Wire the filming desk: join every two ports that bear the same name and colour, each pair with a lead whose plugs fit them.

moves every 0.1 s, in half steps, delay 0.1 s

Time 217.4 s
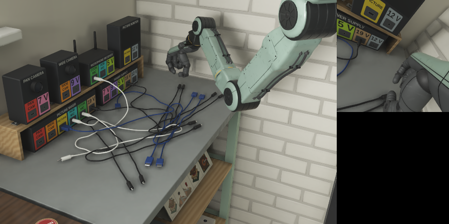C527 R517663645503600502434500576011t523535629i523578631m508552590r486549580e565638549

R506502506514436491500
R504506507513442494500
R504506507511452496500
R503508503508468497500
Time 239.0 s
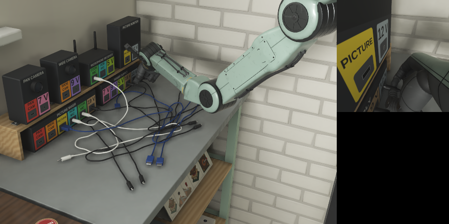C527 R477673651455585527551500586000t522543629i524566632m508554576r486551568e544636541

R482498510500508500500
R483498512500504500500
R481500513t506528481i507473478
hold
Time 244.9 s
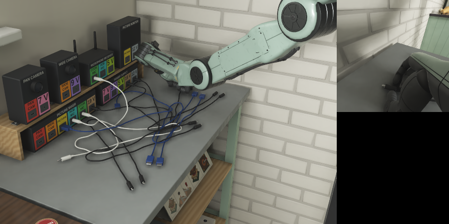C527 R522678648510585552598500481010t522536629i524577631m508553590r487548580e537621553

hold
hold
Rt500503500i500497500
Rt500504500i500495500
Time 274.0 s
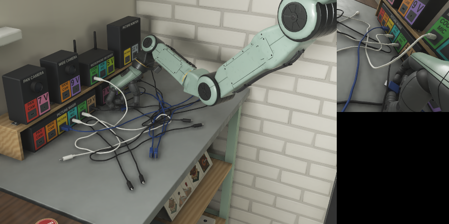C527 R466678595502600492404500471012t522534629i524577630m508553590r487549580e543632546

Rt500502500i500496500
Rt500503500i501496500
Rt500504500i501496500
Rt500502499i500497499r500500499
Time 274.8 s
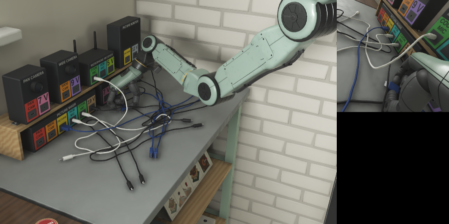C527 R465678595502600492404499471006t522537628i524572630m508553587r487549577e543632546

R500500500499514498500m500500496
R501498502500522500500m500500496r500500497
R501496502500530500500m500500496r500501497
R501494504500534500500
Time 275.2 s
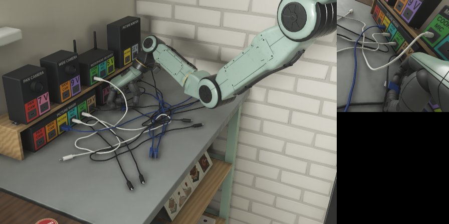C527 R465678595502600491402500480005t523537628i525572631m508552582r487549573e545634544

R501494504500536500500t501515494m500500496r500501497
R501496504500538500500
R499496504500538500500m500501497r500501497
R499494504500538500500
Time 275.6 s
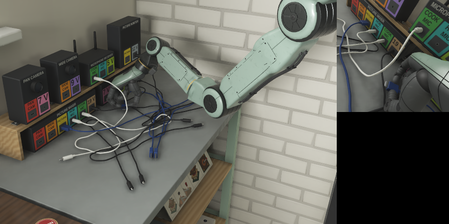C527 R466677596500600491400500507005t522538628i525572631m508552578r487550570e548639538

R499494503502538499500
R501496502502538499500i502485492m500501499r500501499
R501496502500538500500
R500498500500536500500
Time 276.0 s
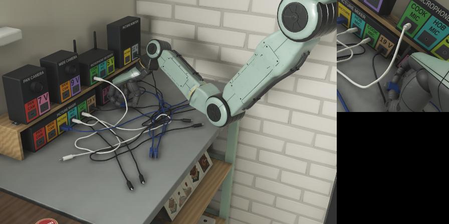C527 R465676597497600492407500536006t522538628i525572631m508553576r487551568e550644532

R500496500502536499500
R499498498502538499500
R499498496500538500500
R499502498500538500500
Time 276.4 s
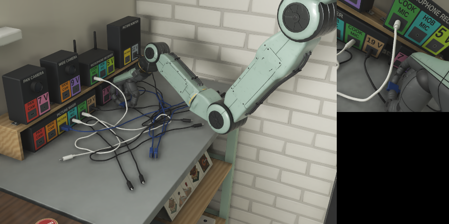C527 R465675597495600493421500561006t522538628i526572631m508554576r487551568e551646527

R497504499500538500500
R499504496502536499500
R499504496502532499500
R499508496500526500500
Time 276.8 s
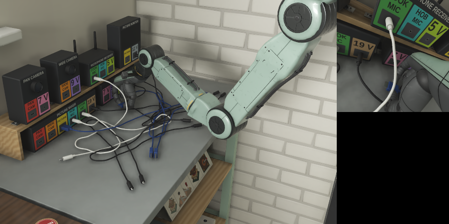C527 R465676597492600495442500581006t522538628i526572631m508554576r487551568e550648523

R499512498499516498500
R499510498499508498500
hold
hold
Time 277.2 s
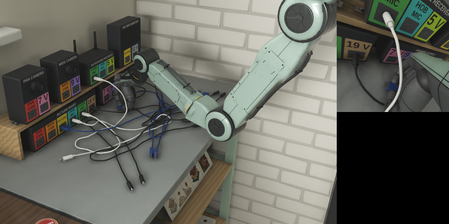C527 R465678597492600496454500589006t522538628i526572631m508554576r487551568e549648521

hold
R500502500500496500500t502513494i501487493m500500501r500500501
R500504500500490500500t501505498i500495497m500499506r500498505
R500502500500482500500t501497500i499505499m500498509r500500508
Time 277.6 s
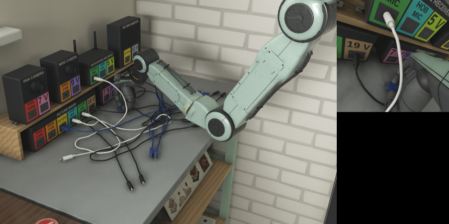C527 R465678596492600496453500588006t522538628i525572631m508554576r487551568e549648521

R500502500500476500500t500493502i498509500m500500507r500498510
R501500502497472505500t500492502i498509500m500500508r500498508
R501500502496470508500t500493500m500500506
R501502502494472506500
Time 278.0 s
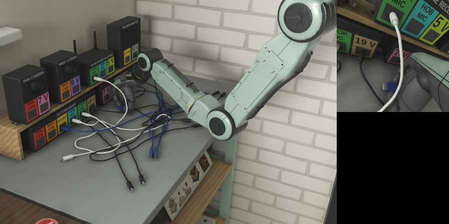C527 R465678596492599494438500579014t523533629i523580631m508553585r487549578e551648523

R501502502494478506500i500500499
R501500502496488506500t499499500i500499500
R500500500499496503500
hold
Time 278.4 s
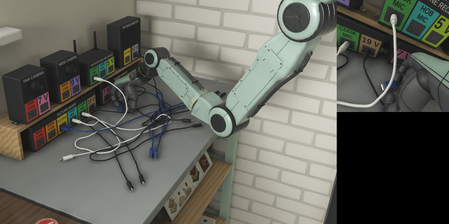C527 R464678596489599488426500568019t523529628i523582630m508552590r487548580e552648526

hold
R500500500501490497500t499500501
R498498501503478497500t499501501
R496498501503472497500
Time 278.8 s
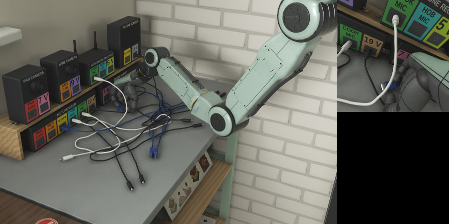C527 R464678596491599489422500563018t522530629i523581630m508552590r487548580e552647526

R496500501504468499500
R497500499506468498500t500501500
R498498501506468498500
R496500501506468498500t500501499
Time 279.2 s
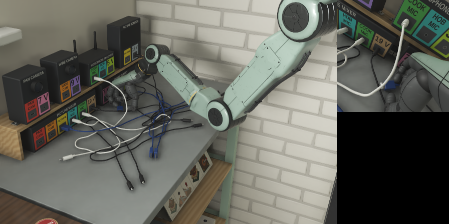C527 R464678596495599491410500543017t522531629i523581630m508552590r487548580e550645530

R498500501506470498500
R498500501506470498500
R498500501506468498500
R498500501506470498500
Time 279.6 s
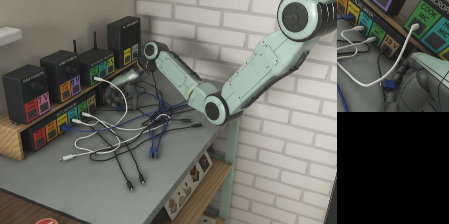C527 R463678597499600495402500520015t522532628i523581630m508552590r487548580e549642534

R498502501504472501500
R498504501503480501500
R500506500t499499501
R500506500500498500500
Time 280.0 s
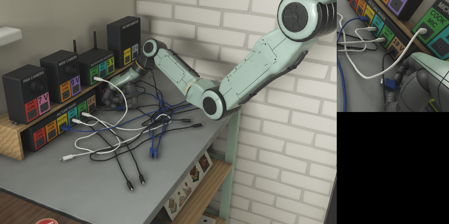C527 R463678597500600498400500503016t523532628i523581630m508552590r487548580e547640537

hold
Rt499499500
Ri500501501
R502506499500498500500
R499504498502492499500
R499502496504486499500
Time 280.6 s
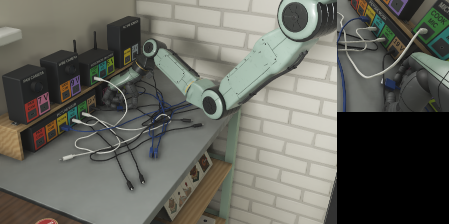C527 R463678597499600498400499502016t522531629i523581630m508552590r487548580e547639538

R498500494504482501500i499502501
R496500493504482501500
R497502497
R499506498
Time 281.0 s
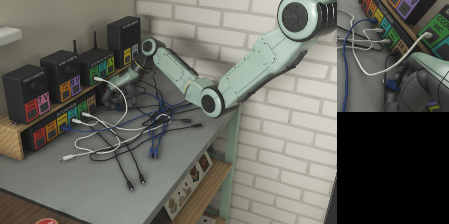C527 R462678596500600502401500489017t522531629i523582631m508552590r487548580e546638539

hold
Rt501500500
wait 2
Rt500503500i500497501
Rt500505500i501495500
hold
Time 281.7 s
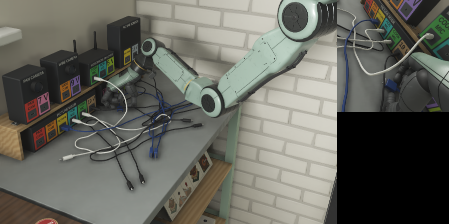C527 R462678596499600502401499489017t523531629i523582630m508552590r487548580e546638539

Ri501495500
Ri500496501
Rt500501500i500496501
Rt500502500i500496501
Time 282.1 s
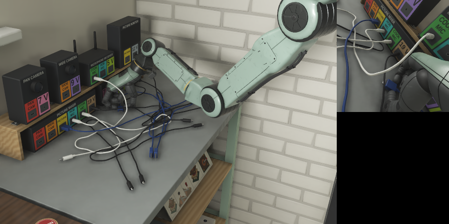C527 R462678596499600502401500488009t523536629i524575630m508552590r487548580e546638539

Rt500499499i500500501
Rt500501499i500499499m500500497r500501497
Rm500499496r500500496
Rt500503499i500498499
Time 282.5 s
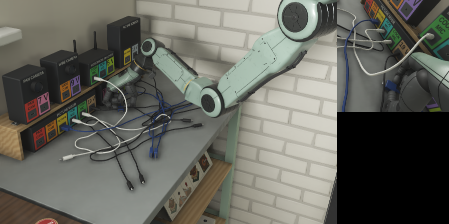C527 R462678596499600502401500488008t522536628i524573630m508552588r487549578e545638539

Rm500500496r500500496
Rm500500496
Rr500501497
Rm500500497r500501498
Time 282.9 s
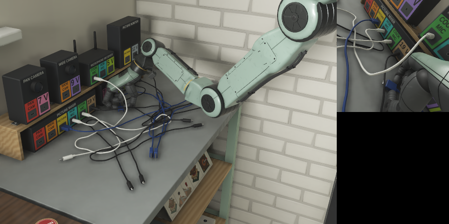C527 R462678596499600502401500488007t522537628i524574629m508552583r487549574e546638539

hold
R501498502500504500500
R503496503500514500500
R503496503500524500500i500497500m500501499r500501499
R504498505500530500500
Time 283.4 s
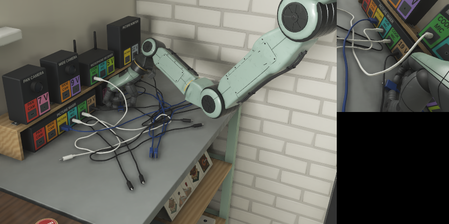C527 R463678596500600502400500493007t522537628i524574630m508552581r487550572e546639538

R506498504500532500500
R506498506500532500500
R506500506500532500500
R506500506500532500500
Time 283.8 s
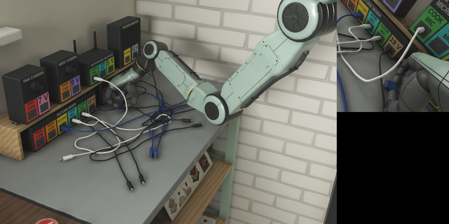C527 R464678598500600501401500517007t522537628i524573631m508553580r487551571e548642533

R506500506502532499500
R506500504502530499500
R503500503500526500500
R503504501500518500500
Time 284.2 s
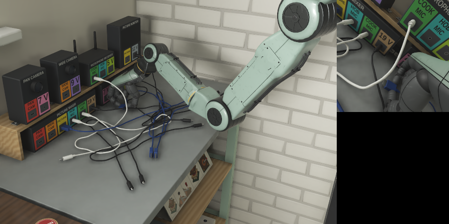C527 R465678599500600501408500540007t522537628i524573631m508553580r487551571e550645529

R503506501
R501506502496502501500
R501506502487500506500
R503506501480498509500
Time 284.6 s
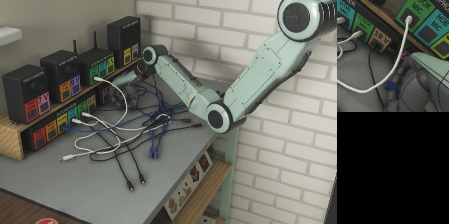C527 R465678599500600500412500548007t522537628i524573630m508553580r487551571e550646528

R503506501475498513500
R501506502471500514500
R500506500471500514500
R502506499472500516500
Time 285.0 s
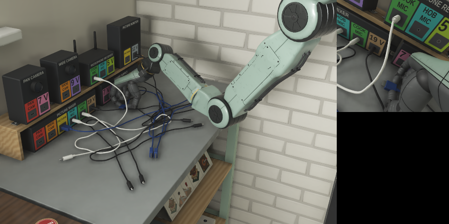C527 R465678599491598483412500547007t522537628i524573630m508553580r487551571e551644533

R502506499472500516500
R502506499472500516500
R500506500473500513500
R500506500477500512500
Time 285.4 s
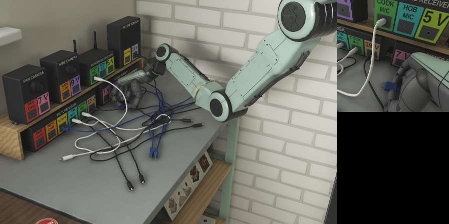C527 R465678598480591463412500548007t522537628i524573630m508553580r487551571e553641539

R500506500480500511500
R499506498485498507500
R501508497494498502500
hold
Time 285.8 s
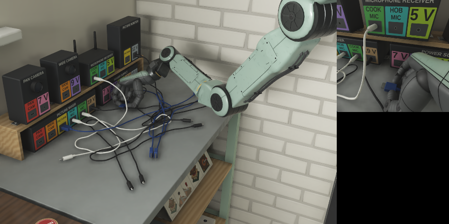C527 R465678598473583451412499547007t522537628i524573631m508553580r487550571e553639542

R499510496497500499500
hold
hold
Rt500505499i501494498m500500501r500500501
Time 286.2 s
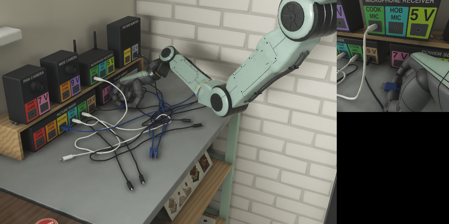C527 R465678598473584452412499548007t522537628i524573631m508553580r487550571e553640542

R501508497t502514494i503486493
R501502497t503524488i505478486
R499494498t504529484i506474482m500500498r500501499
R499484498m500500497r500501497
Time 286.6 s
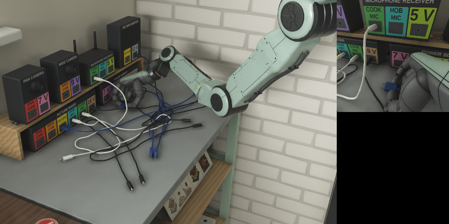C527 R465677598473584452412499548006t522538628i524572631m508553581r487550571e553640542

R501474497m500500497
R503462503498502501500m500501497
R507454508498508501500r500501499
R513452515500520500500
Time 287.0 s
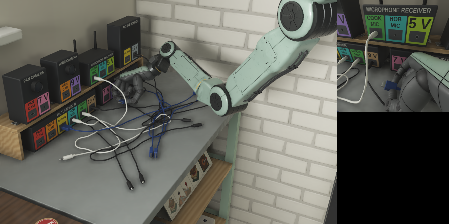C527 R465672598473583451412500548005t522539628i524572630m508553577r487551568e553639543

R518454517502532499500
R520458521502540499500
R521462525500542500500
R522466527500542500500
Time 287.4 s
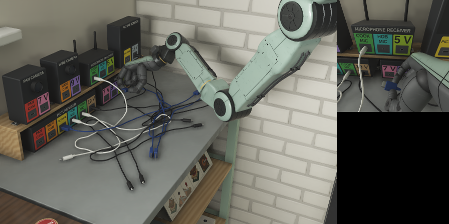C527 R468662602463583459425500567005t522539628i524573631m508554576r487552568e557643538

R522470527502542499500
R519472525502542499500
R519474525502544499500
R520476527502544499500
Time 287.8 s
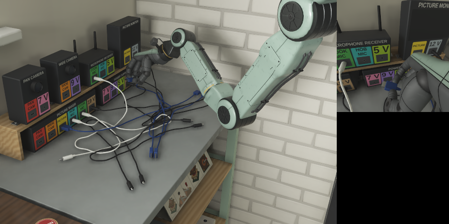C527 R472655609452583473451499587005t522539628i524573631m508554576r487552568e559646533

R520478527501542497500
R518480528501542497500
R516482528503544497500
R515484531503544497500
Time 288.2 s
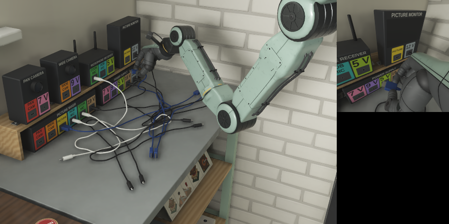C527 R477650616446584491482499598005t522539628i524573631m508554576r487552568e558648530

R512486530501542497500
R510488530501542497500
R509490533501544497500
R505492534501544497500
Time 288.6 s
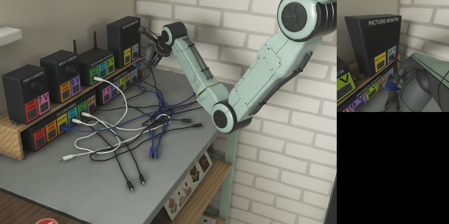C527 R480646623448585510515498599005t522539628i524573630m508554576r487552568e554647530

R501494535501542497500
R494500534501536496500
R487506532501530497500
R481510525499518498500
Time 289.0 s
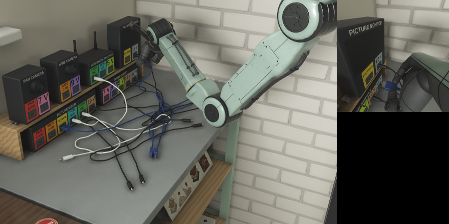C527 R481645632454585526545497589005t522539628i524573630m508554576r487552568e547642533

R481512519
R487508511
hold
hold
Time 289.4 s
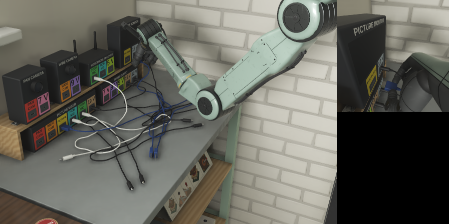C527 R477647636457586529552497586005t522539628i524573630m508554576r487552568e542638535

hold
R491498503485502486500
R480498509470506474500
R476496510477504480500
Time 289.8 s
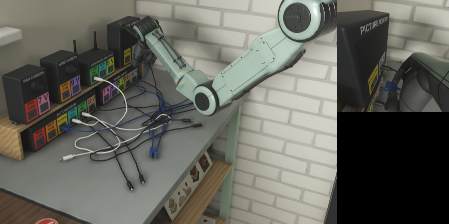C527 R476647637463590523552500585005t522539628i524573630m508554576r487552568e540636537

R482498508
R489498506497500499500
R492496503
R494498502
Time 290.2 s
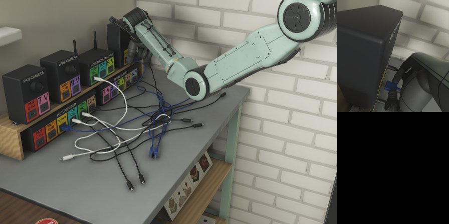C527 R473647638470594516554503584005t522539628i524573630m508554576r487552568e533627544

R495502504
hold
hold
hold
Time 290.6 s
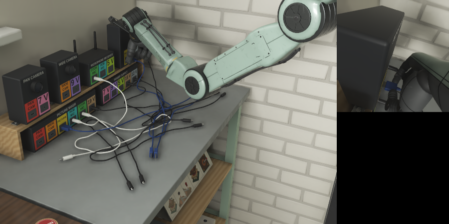C527 R472647638469594516554503584005t521539628i524573631m508554576r487552568e532626544

R498500501500502500500
hold
R496500501500502500500
R494500502500502500500
R492500503500502500500
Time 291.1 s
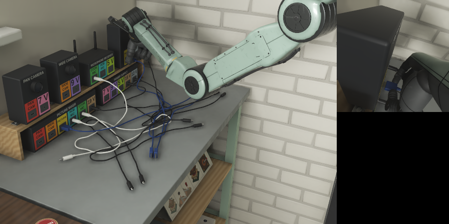C527 R472647638470594516555503584005t521539628i524573631m508554576r487552568e532625544

R489502504500504500500
R487500504500504500500
R487500504
R485500507500502500500
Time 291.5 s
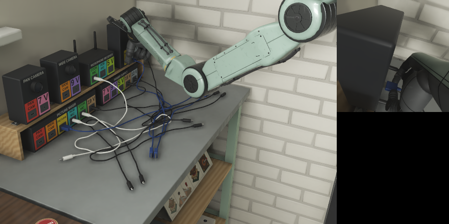C527 R471647639470594517557503582005t520540628i524573631m508554576r487552568e531624544

R485500507
hold
R487502504
hold
